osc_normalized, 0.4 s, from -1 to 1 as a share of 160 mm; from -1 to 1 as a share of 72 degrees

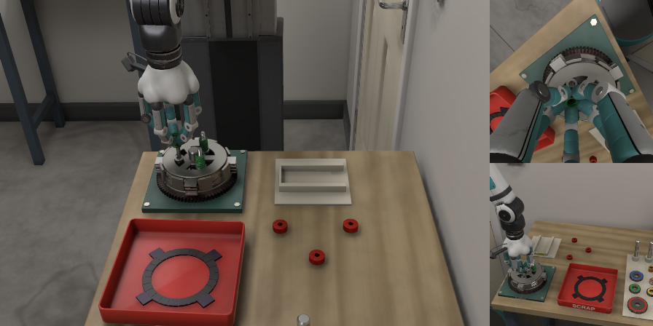R 478 -42 961, 0 0 -100, -1 100 0, 12, tips 0 -13 146, 13 -5 146, 9 12 146, -8 11 146, -12 -4 146. Base. Camera 1372 173 1562, -80 -8 -59, -7 100 -5

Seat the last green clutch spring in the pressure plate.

[0.002, 0.000, -0.138, 0.000, 0.000, 0.000, 1.00, 0.000, -0.032, 0.021, 0.043, -0.018, 0.030, 0.021, 0.040, 0.032, -0.028, 0.036, 0.029, -0.037, -0.015, 0.027, 0.000, 0.000, 0.000]
